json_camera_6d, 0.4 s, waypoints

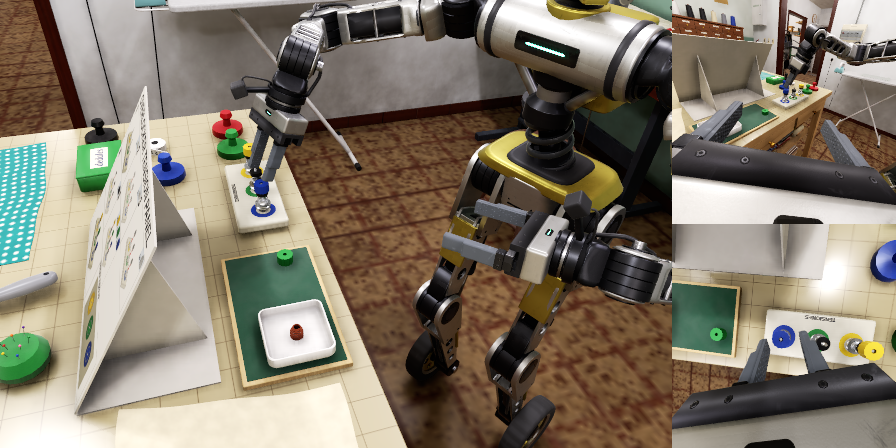R -136 -103 993, -35 84 41, -57 -54 62, 42. L 187 0 765, -83 -30 47, 55 -40 73, 110. Base. Camera 656, 2 -78 -63
{"right": {"position": [-0.136, -0.103, 0.993], "rotation": [-0.741, 0.018, -0.671, -0.572, -0.539, 0.618], "gripper": 0.042}, "left": {"position": [0.187, 0.000, 0.765], "rotation": [0.035, -0.868, -0.496, 0.552, -0.397, 0.733], "gripper": 0.110}, "base": [0.000, 0.000, 0.000]}

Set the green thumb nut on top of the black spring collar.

{"right": {"position": [-0.098, -0.013, 0.925], "rotation": [-0.674, 0.389, -0.628, -0.734, -0.444, 0.514], "gripper": 0.042}, "left": {"position": [0.187, 0.000, 0.765], "rotation": [0.035, -0.867, -0.496, 0.553, -0.397, 0.733], "gripper": 0.110}, "base": [0.000, 0.000, 0.000]}
